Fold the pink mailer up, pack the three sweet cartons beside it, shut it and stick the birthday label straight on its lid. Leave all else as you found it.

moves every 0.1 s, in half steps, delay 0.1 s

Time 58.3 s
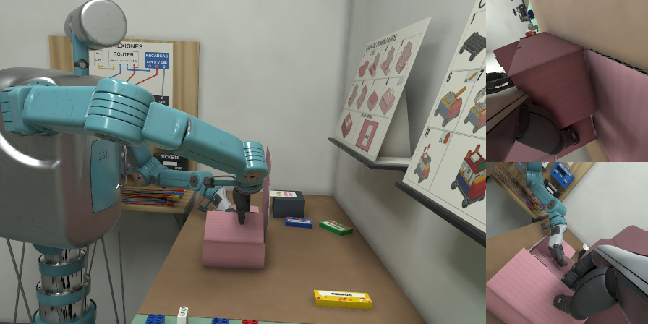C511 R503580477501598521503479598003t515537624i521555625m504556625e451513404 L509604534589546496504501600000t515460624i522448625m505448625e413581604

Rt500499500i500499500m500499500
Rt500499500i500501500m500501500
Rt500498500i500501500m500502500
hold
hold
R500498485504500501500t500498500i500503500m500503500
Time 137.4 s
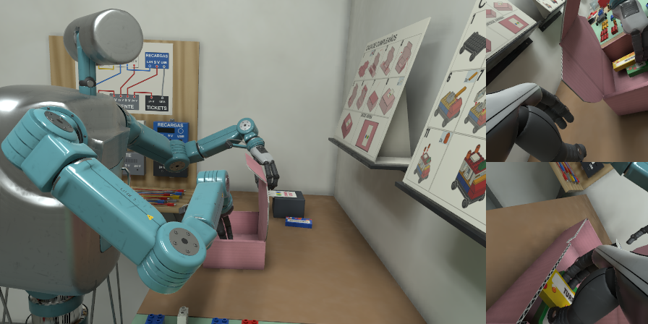C511 R494605494526597501498500600041t514520624i521575625m504575626e473573401 L522580561509599486445517582036t515479624i521428625m504428625e442563590

Ri500504500m500503500
hold
hold
Rt501499500
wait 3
R500456500e517474501 L511504501500492500500t500503500i500497500m500497500
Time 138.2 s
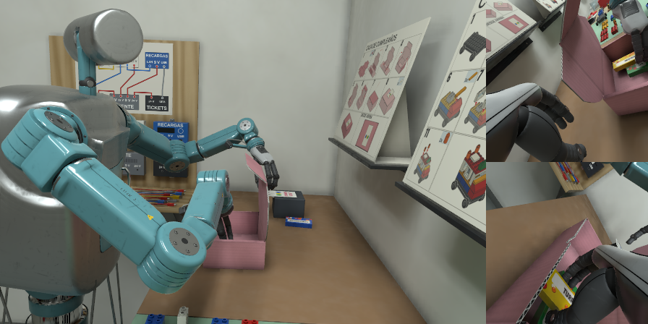C511 R494605495526597501498500600049t515515624i521579625m504579626e473573401 L522580561509599486445517582036t515479624i521428625m504428625e442563590

R503414495i500499500 L519508500503484501500
R505412471503506501500 L523510501503482503500t500505500i500495500m500495500
R508434441506512504500t500502500i500498500m500498500 L523510501501482504500t500503500i500498500m500498500
R515456405509520510500t500504500i500498500 L523510499501482504500t500506500i500495500m500495500
R519476376510526511500t500502500i500498500m500497500 L525510498503482501500t500502500i500498500m500498500
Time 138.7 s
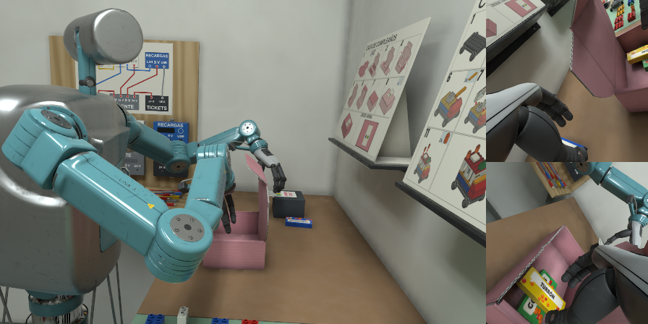C511 R495586482523597503507496600046t515517624i521577625m504577626e475564390 L528583561508599488432514572046t515484624i521423625m504423625e444564588

R519486364513528513500t500503500i500497500 L525510498503482501500t500506500i500494500m500494500
R521486363513528513500t500507499i500494499m500497499 L523508501503482503500t500502500i500498500m500498500
R523486362513528513500t500501500i500499500m500499500 L523510501503482503500t500507500i500493500m500494500
R521486363512528511500t500505499i500497499m500497499 L523510501503482503500t500502500i500498500m500498500
R521486363512528511500t500499500i500500501m500498500 L523510501503484503500t500507500i500493500m500493500
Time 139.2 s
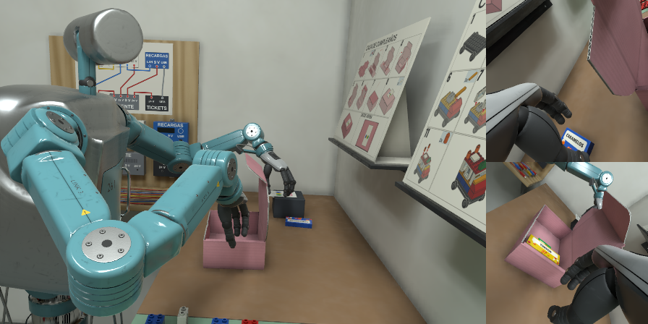C511 R501582446514599510533486593038t515521624i521573625m504574625e453556358 L535586561507599492421510560060t515490624i521416625m504416625e447564585

R518486368512528511500t500502500i500498500m500499500 L523510501501484502500t500502500i500498500m500498500
R516490400509522510500t500499501i500500501m500499501 L523512501501482502500t501507500i500493500m500493500
R510494440504512507500 L523510501503482503500t501502500i500498500m500498500
R506498473 L523510501503482503500t500507500i500493500m500493500
R501500491500502500500 L523510501503482503500t500502500i500498500m500498500
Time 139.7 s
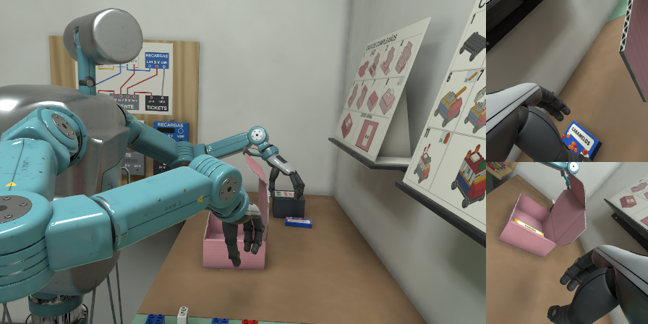C511 R504580423509598515549482586036t515521625i521572626m504572626e438544346 L541588562505600495412507547072t515496624i521410625m504410625e451563582

L523510501503482503500t500507500i500493500m500493500
R500500500 L525508500503482501500t500503500i500498500m500498500
L525510500503482503500t500508500i500493500m500493500
L523512501503482503500t500503500i500498500m500497500
L523510501503482501500t500506499i500494500m500493500
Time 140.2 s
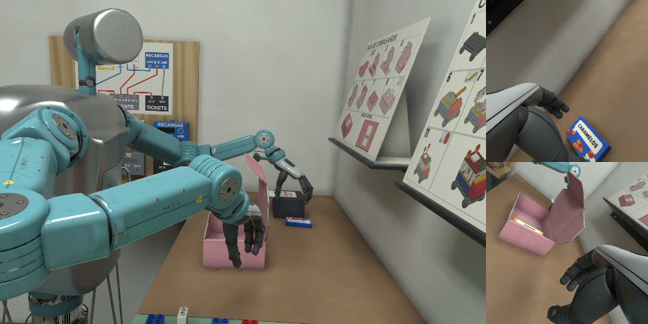C511 R504580423509598515549482585036t515521625i521572626m504572626e438544346 L547591562502600498405503531089t515505625i521401625m504402625e455562578

L523510501503482501500t500503500i500497500m500496500
L523510501501482504500t500506499i500494499m500493500
L523510501501484504500t500502500i500499500m500498500
L515506501503490501500t500503499i500497499m500496500
L506502500502494499500
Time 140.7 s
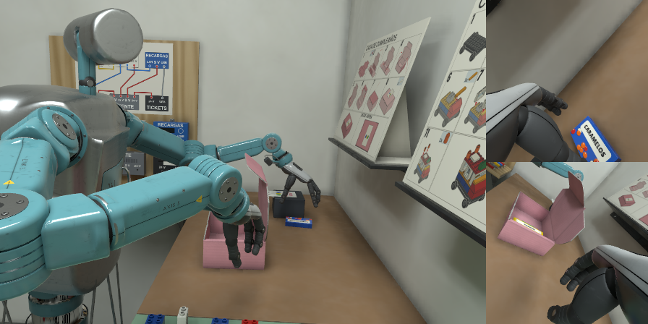C511 R504580423509598515549482585036t515521625i521572626m504572626e438544346 L553594562500600500402500517096t515510624i522396625m504396626e460561573

hold
hold
hold
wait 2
R497502499
hold
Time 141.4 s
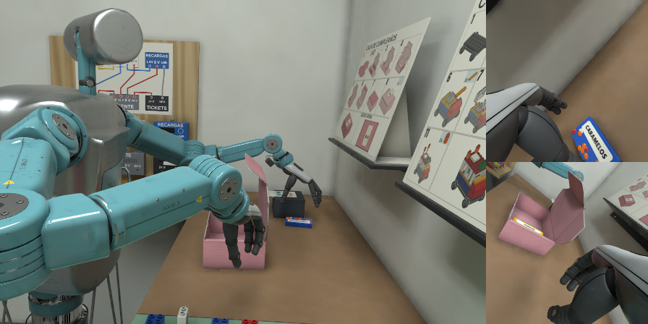C511 R504580423509598515549482585036t515521625i521572626m504572626e438544345 L553594562500600500401500516096t515512623i522395624m504394626e460561573

hold
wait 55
L502540499
L502574499
L502572499
L500548500
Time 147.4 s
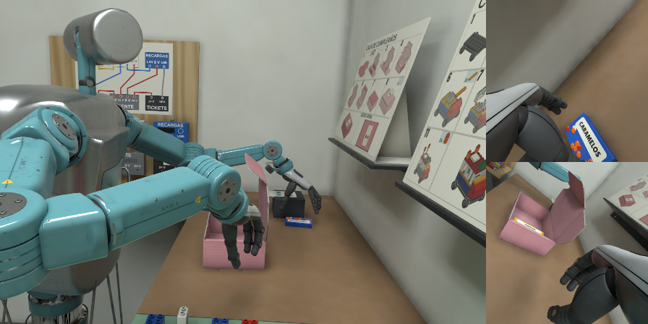C511 R504580423509598515549482585036t515521625i521572626m504572626e438544345 L553604562500600500401500516096t515512623i522394624m504393626e459564571

L499534498
L500526500
L500514500
L500506500
hold
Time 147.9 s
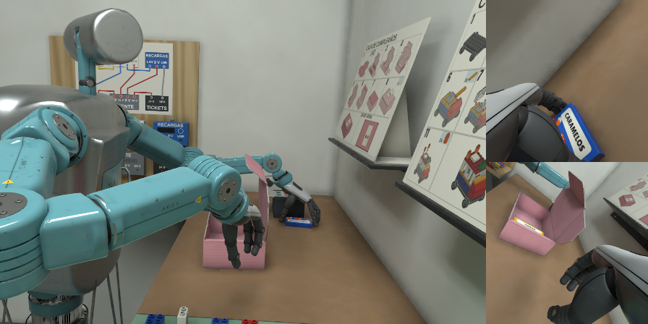C511 R504580423509598515549482585036t515521625i521572626m504572626e438544345 L553611562500600500401500516096t515512623i522394624m504393626e458566570

Lt500493502i500505501m500503500
Lt500491501i500511501m500509500
Li500512501m500512500
Lt500495500i500505500m500512500
Lt500496501i499501501m500497500
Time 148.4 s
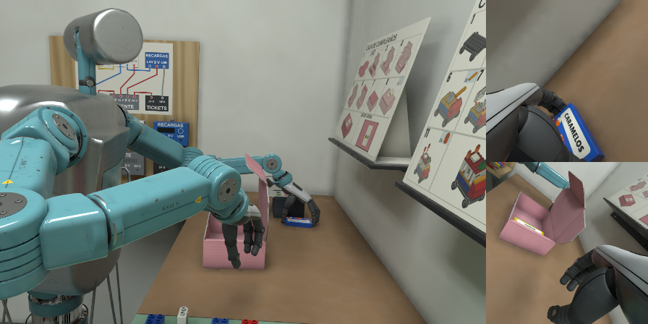C511 R504580423509598515549482585036t515521625i521572626m504572626e438544345 L554611562501600500401501516088t515506624i522404625m504403625e458566570

Lt501488502i499504501m500495500
Lt501482503i499509502m500497501
Li500512502m500502501
Lt500484501i500514501m500505500
Li500515501
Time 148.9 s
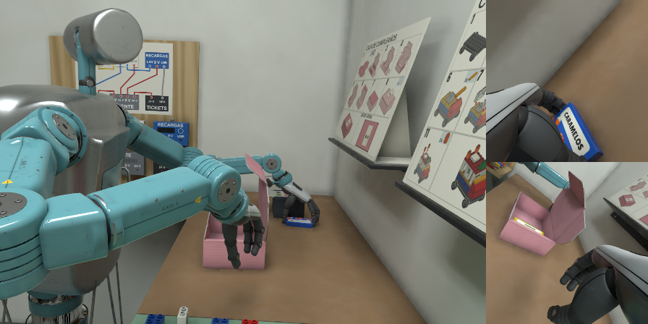C511 R504580423509598515549482585036t515521625i521572626m504572626e438544345 L554611562501600500401501516086t515502625i521402625m504401625e458566570

hold
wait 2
L500470500
L500434500501498502500
R500498500 L501398502500496500500
L497384497500494500500
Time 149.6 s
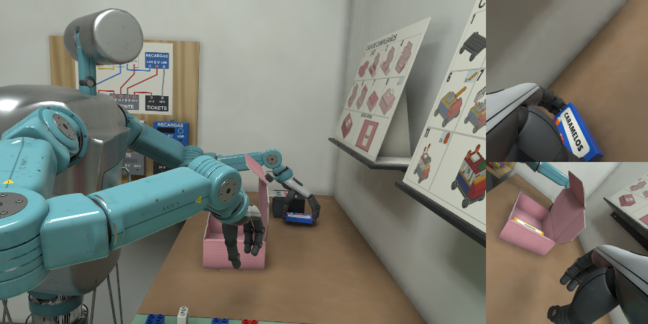C511 R504580423509598515549482585036t515521625i521572626m504572626e438544345 L553601562500600500401500515085t514503624i522403625m504401625e459563572

L479394486500494500500
L458420476501492502500
L456468474499494503500t502484502
L466506479498496501500
L481516487
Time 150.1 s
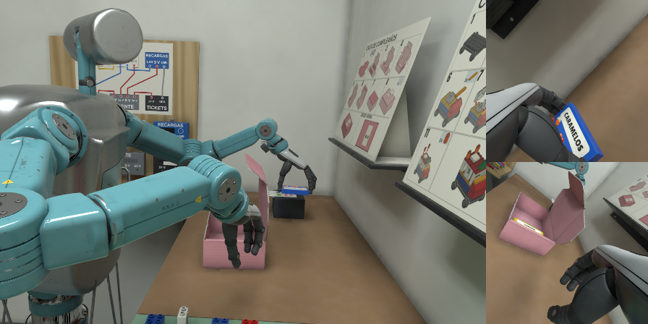C511 R504580423509598515549482585036t515521625i521572626m504572626e438544345 L546582557500600500400500509085t515503625i522403625m504402625e456562576

hold
hold
hold
B497503499
B489511496
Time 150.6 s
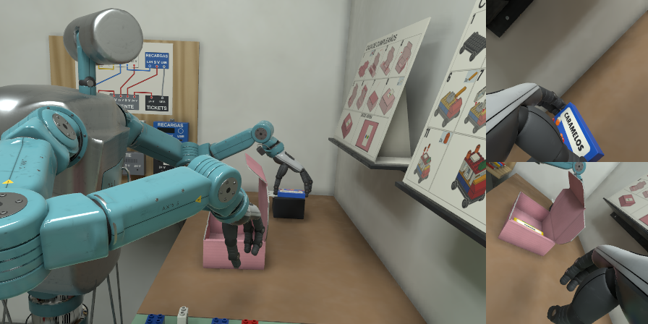C511 R503580423509598515549482585036t515521625i521572626m504572626e437544346 L544584557500600500400500509085t515503625i522403625m504402625e455563577

B478520492
L495498504 B468529488
B461535487
B460536486
B463533487
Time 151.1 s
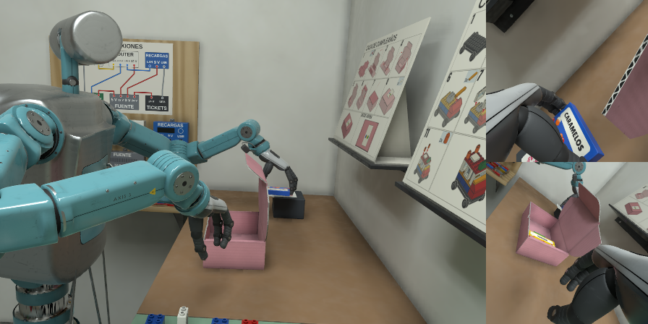C511 R482580433510598515553482583036t515521625i521572626m504572626e413544358 L528583565500600500401500513085t515503625i522403625m504402625e441563588

B470527489
B480518493
B492508497
hold
hold
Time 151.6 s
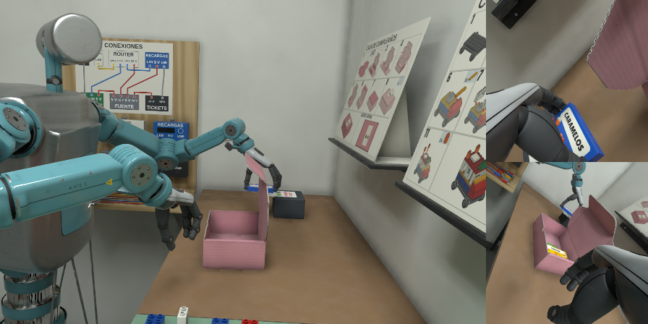C511 R471580439510598515555482582036t515521625i521572626m504572626e400544366 L520584569500600500401500516085t515503625i522403625m504402625e434563595

hold
hold
hold
hold
L450496470500496500500
